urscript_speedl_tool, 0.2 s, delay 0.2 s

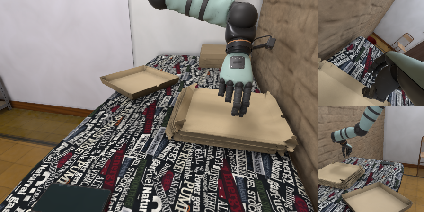R 205 259 466, 1 100 3, -27 3 -96, 39, tips 15 20 124, 23 74 125, 5 74 125, -11 40 67, -27 38 60. Base. Camera 392, -1 48 88, 100 3 0

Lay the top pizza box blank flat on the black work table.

speedl(in_tool([-0.001, 0.003, 0.077, 0.00, 0.00, 0.00]), a=5)
rq_move(150)
set_thumb([0.000, 0.000, 0.000])
set_index([0.000, 0.000, 0.000])
set_middle([0.000, 0.000, 0.000])
set_ring([0.000, 0.000, 0.000])
set_little([0.000, 0.000, 0.000])
set_base([0.000, 0.000, 0.00])
